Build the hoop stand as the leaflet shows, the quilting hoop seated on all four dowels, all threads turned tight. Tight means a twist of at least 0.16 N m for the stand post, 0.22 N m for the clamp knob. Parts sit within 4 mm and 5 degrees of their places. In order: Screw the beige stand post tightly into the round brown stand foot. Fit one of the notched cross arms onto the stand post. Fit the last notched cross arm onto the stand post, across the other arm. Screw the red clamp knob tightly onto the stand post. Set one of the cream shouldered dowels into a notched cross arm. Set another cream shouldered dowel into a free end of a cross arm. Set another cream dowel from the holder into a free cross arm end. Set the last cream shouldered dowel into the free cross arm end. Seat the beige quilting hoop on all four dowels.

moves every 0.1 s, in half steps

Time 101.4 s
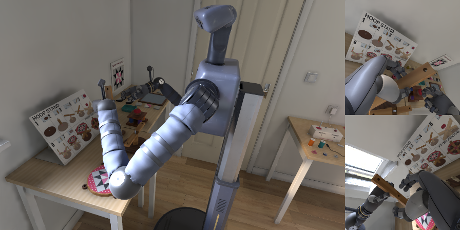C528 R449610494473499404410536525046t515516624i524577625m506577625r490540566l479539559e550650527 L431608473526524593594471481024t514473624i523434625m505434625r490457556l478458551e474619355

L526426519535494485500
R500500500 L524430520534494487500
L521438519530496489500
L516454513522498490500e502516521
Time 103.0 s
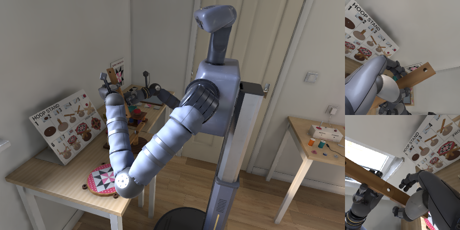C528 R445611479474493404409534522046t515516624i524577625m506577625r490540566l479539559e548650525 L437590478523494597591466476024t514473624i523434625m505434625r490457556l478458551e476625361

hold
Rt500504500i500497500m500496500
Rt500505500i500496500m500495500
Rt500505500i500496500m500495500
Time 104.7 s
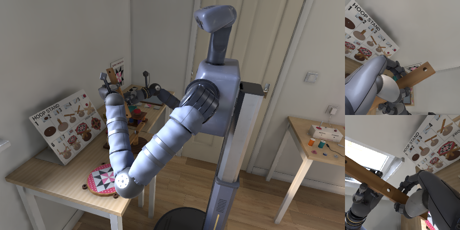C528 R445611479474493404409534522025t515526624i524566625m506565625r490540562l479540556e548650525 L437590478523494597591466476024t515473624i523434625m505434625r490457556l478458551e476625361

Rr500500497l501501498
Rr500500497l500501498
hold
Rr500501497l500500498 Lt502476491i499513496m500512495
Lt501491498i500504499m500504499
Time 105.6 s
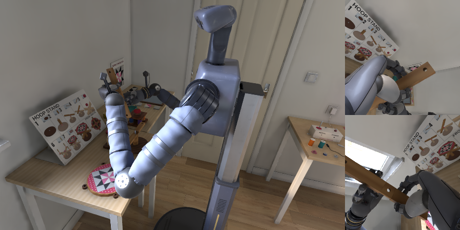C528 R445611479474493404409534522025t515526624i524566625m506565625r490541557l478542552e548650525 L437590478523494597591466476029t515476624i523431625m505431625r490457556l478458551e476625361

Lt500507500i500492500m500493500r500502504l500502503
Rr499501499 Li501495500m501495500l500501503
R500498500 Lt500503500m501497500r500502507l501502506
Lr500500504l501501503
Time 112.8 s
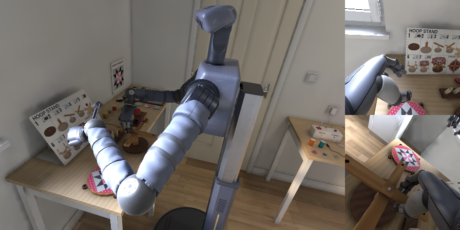C528 R448672506508600496481498402025t516526624i524566625m506565625r489542556l478542551e521630551 L414635430500577564600500500042t515482624i524425625m506425625r490460566l479461559e486604333

R496500491t500522493r500501500
R500500489
R505500496
R507500501
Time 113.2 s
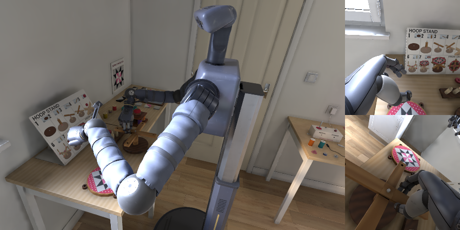C528 R448672505508600497481498402025t515526624i524565625m506565625r490543556l478542551e521630550 L414635430500577564600500500042t515482624i524425625m506425625r490460566l479461559e486604333

R504500509
R500500511
R496500506
R493500499
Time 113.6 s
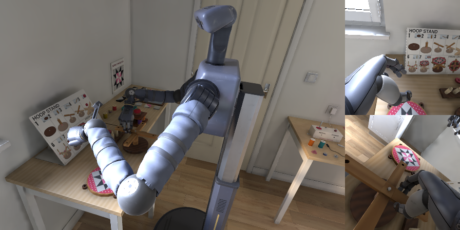C528 R448672506508600496481498402025t516526624i524566625m506565625r490543556l478542551e521630551 L414635430500577564600500500042t515482624i524425625m506425625r490460566l479461559e486604333

R494500492
R500500489
R504500494
R507500501
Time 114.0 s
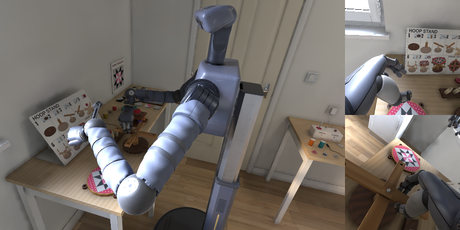C528 R448672505508600497481498402025t515526624i524565625m506565625r490543556l478542551e521630550 L414635430500577564600500500042t515482624i524425625m506425625r490460566l479461559e486604333

R504500509
R500502511
R495502504
R493500499
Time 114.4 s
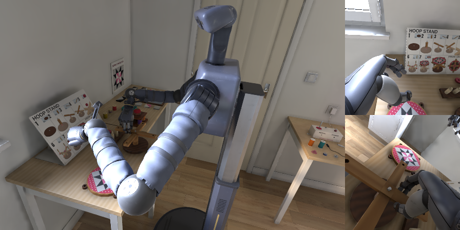C528 R448673506508600496481498402025t516526624i524566625m506565625r490543556l478542551e521630551 L414635430500577564600500500042t515482624i524425625m506425625r490460566l479461559e486604333

R497500493
R500500489
R500500496
R501502502
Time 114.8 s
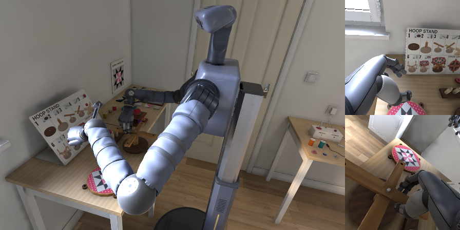C528 R448673505508600497481498402025t515526624i524565625m506565625r490543556l478542551e521630550 L414635430500577564600500500042t515482624i524425625m506425625r490460566l479461559e486604333

R502504504
R501508502
R501506502
hold
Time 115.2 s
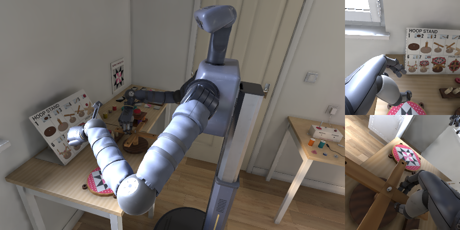C528 R448674506508600496481498402025t515526624i524565625m506565625r490543556l478542551e521631550 L414635430500577564600500500042t515482624i524425625m506425625r490460566l479461559e486604333

hold
Rt501511498i499495499m500493498
Rt501500500i500499500m500499500
Rt500499500i500501500m500501500
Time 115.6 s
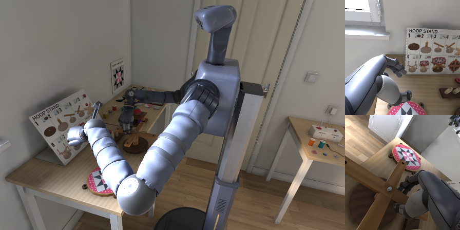C528 R448674506508600497481498402026t515524624i524566625m506565626r490543556l478542551e521631550 L414635430500577564600500500042t515482624i524425625m506425625r490460566l479461559e486603333

Rt500498500i500503500m500503500
Rt500497500i500504500m500504500
Rt500494500i500507500m500508500r500499502l500499501
Rt500496500r500500504l501498505
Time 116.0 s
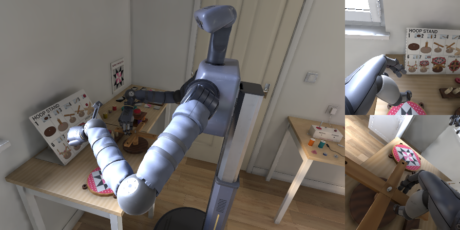C528 R448674506508600497481498402038t515519624i524572625m506572626r490542557l478541552e521631550 L414635430500577564600500500042t515482624i524425625m506425625r490460566l479461559e486604333

Rt500498500r500499504l500499503
Rr501497504l501498503
Rr500498504l501498503
Rt500501500r500499505
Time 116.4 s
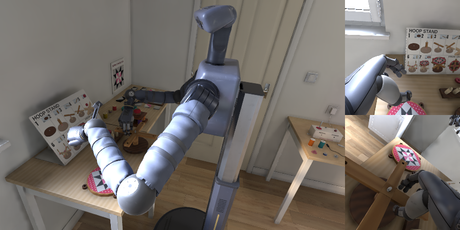C528 R448674506508600497481498402041t515519624i524574625m506575626r490540563l479538557e521631550 L414635430500577564600500500042t515482624i524425625m506425625r490460566l479461559e486604333

hold
Rl500500501
R500498500r500500501l500500501
hold
Rl500501501
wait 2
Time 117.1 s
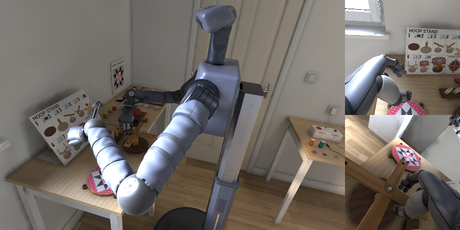C528 R448674506508600496481498402040t515519624i524574625m506575626r490540566l478539559e521631550 L414635430500577564600500500042t515482624i524425625m506425625r490460566l479461559e486604333

R498474501500502500500t500494500i500506500m500506500
R492452506500506500500
R475458517501518502500
R458482529501530502500
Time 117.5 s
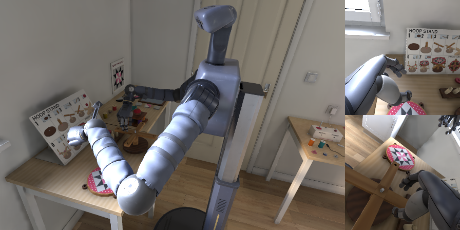C528 R444667508507600496472498404051t515514624i524580625m506581626r490540566l478539559e520629552 L414635430500577564600500500042t515482624i524425625m506425625r490460566l479461559e486603333

R448494536501536502500
R446498537502538504500
R446500537503538503500
R448500536503538503500
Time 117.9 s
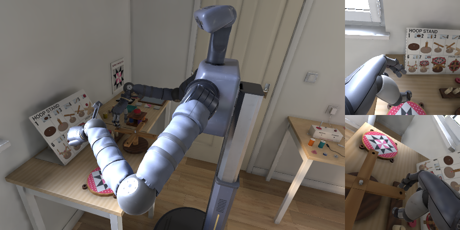C528 R433667516505600496447499415052t515514624i524580625m506581626r490540566l478539559e518628552 L414635430500577564600500500042t515482624i524425625m506425625r490460566l479461559e486604333

R448500536502536504500
R450502535502536504500
R451508532503538503500
R453514532503538501500
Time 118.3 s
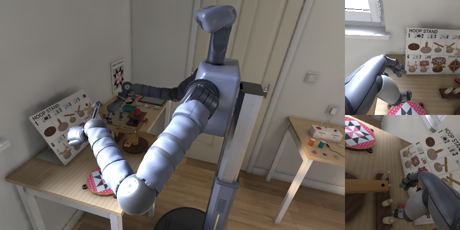C528 R422668523502600497426499433052t515514624i524580625m506581626r490540566l478539559e515627550 L414635430500577564600500500042t515482624i524425625m506425625r490460566l479461559e486604333

R454522531503538501500
R456528528503536503500
R459536526505536502500
R461542526505536502500
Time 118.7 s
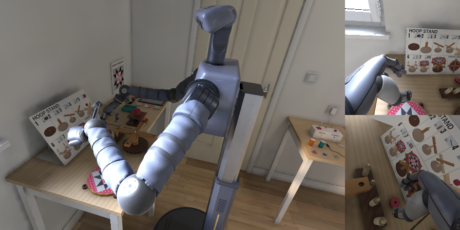C528 R413674530501600498411500455052t515514624i524580625m506581626r490540566l478539559e512627547 L414635430500577564600500500042t515482624i524425625m506425625r490460566l479461559e486604333

R465544524503536503500
R468540521503532501500
R481524512503520501500
hold
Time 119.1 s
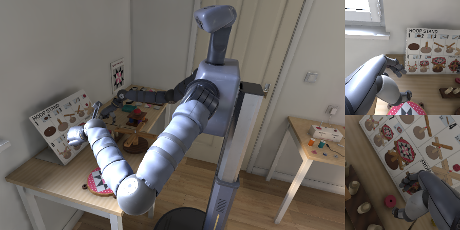C528 R407681533500600500404500472052t515514624i524580625m506581626r490540566l478539559e508628542 L414635430500577564600500500042t515482624i524425625m506425625r490460566l479461559e486604333

R500500500
hold
hold
R500522500
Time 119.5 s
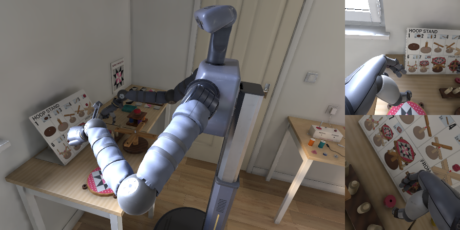C528 R407681533500600500404500473052t515514624i524580625m506581626r490540566l478539559e509628542 L414635430500577564600500500042t515482624i524425625m506425625r490460566l479461559e486604333

R502544499
R502554499
R500548500
R500540500500502500500
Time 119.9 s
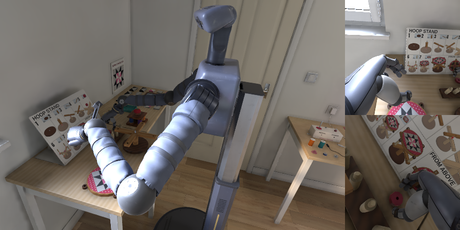C528 R407691533500600500404500473052t515514624i524580625m506581626r490540566l478539559e507629539 L414635430500577564600500500042t515482624i524425625m506425625r490460566l479461559e486604333

R502530499
R503516501
hold
R500500500
Rt500506500i500496500m500495500
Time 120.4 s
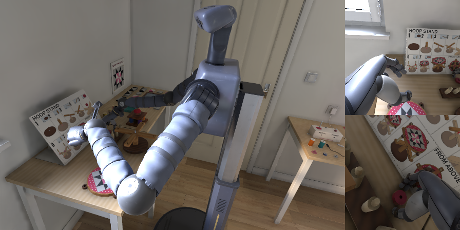C528 R407695533500600500404500473052t515514624i524580625m506581626r490540566l478539559e507629537 L414635430500577564600500500042t515482624i524425625m506425625r490460566l479461559e486604333

Rt500507500i500495500m500494500
Ri500495500m500494500
Rt500504500i500495500m500494500
Rt500504500i500495500m500494500
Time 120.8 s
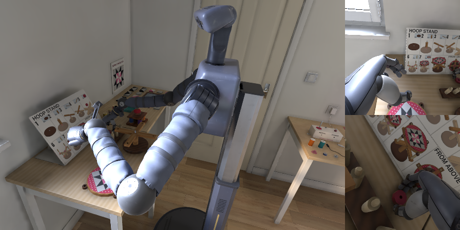C528 R407695533500600500404500473040t515520624i524575626m506574626r490540566l478539559e507629537 L414635430500577564600500500042t515482624i524425625m506425625r490460566l479461559e486604333

Ri500495500m500494500
Rt500504500i500495500m500494500
Rt500499500i500495500m500499499
Ri500497500
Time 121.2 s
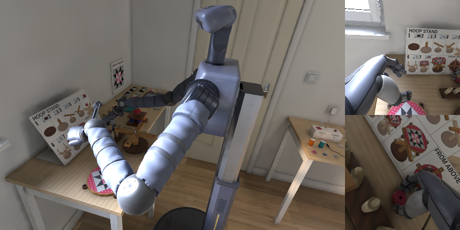C528 R407695533500600500404500473032t515522625i524569626m506569626r490540566l478539559e507629537 L414635430500577564600500500042t515482624i524425625m506425625r490460566l479461559e486603333

Rt500508498i500497499m500496498
Rt501516497i499496499m500492498r500500497l501500497
Rt501512498i499497499m500494499
Rt501512498i499495499m500494499r500500497
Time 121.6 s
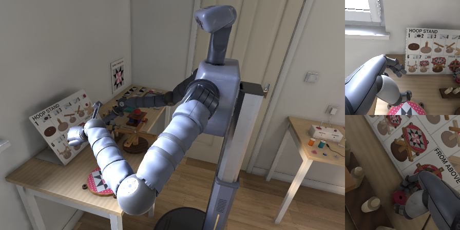C528 R407695533500600500404500473030t515523624i524568626m506568625r490540564l479539557e507629537 L414635430500577564600500500042t515482624i524425625m506425625r490460566l479461559e486604333

Rt501512497i499494498m500493498r500500497l501501498
Rt501513497l501501498
Rr500500497l500500498
Rr500500497l500500498
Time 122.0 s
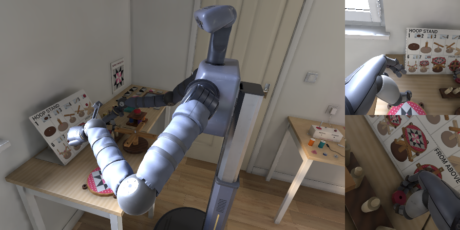C528 R407695533500600500404500473030t515523624i524568625m506568625r490540561l479540555e507629537 L414635430500577564600500500042t515482624i524425625m506425625r490460566l479461559e486604333

Rt501514497l500500498 Li500499500
Rr500501497l500501498 Lt516492501i501489500m500495501r500500501
Lt540474494i502468496m500478503r499499517l500501504
Rm500493497l500501499 Lt551453478i502447483m499452498r496473548l496492529
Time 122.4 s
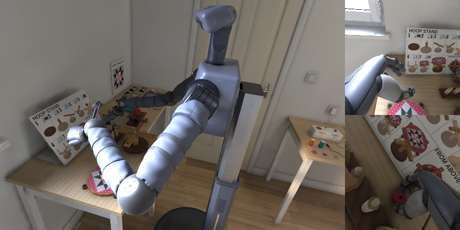C528 R407695533500600500404500473030t515523624i524568625m506568625r490541557l479541552e507629537 L414635430500577564600500500044t534473625i525411625m506417627r490461571l479462560e486604333

Lt536439461i501451477m498440484r491421545l488458544
Rr499501499l500501499 Lt501438455m498454480r493403514l477425525
Li500489491m499476485r496426483l484430498
Lt488482486i501492492m500490491l494460484
